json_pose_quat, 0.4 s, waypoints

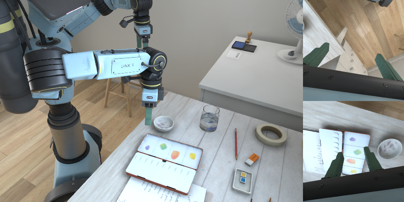R 351 -428 145, -9 -11 -99, 29 95 -13, 48. L 417 -62 234, 0 0 -100, 0 100 0, 110. Camera 191 -1034 664, 22 78 -58, 96 -26 1
{"right": {"position": [0.351, -0.428, 0.145], "rotation": [0.034, -0.150, -0.986, 0.061], "gripper": 0.048}, "left": {"position": [0.417, -0.062, 0.234], "rotation": [0.000, -0.001, 1.000, 0.000], "gripper": 0.110}}

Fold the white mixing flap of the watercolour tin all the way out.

{"right": {"position": [0.396, -0.496, 0.102], "rotation": [0.044, -0.268, -0.955, 0.117], "gripper": 0.015}}
